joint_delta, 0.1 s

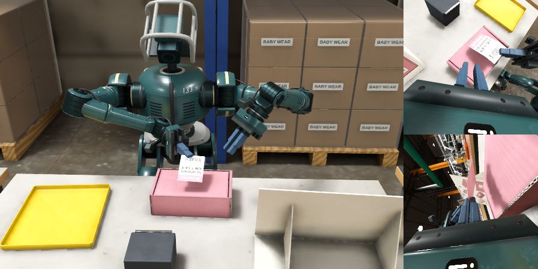R joints 109 18 -113 127 2 -74 24, 472 67 140, 87 50 -6, -5 -4 -100, 0. L joints 101 55 -75 90 -64 76 -26, 528 194 196, 28 -62 -73, -91 -42 1, 14. Torso joints 210. Base. Camera 1672 96 827, -89 1 -45, 2 100 -1

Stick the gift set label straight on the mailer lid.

R487500492500478493505499 L486460490495472466518500
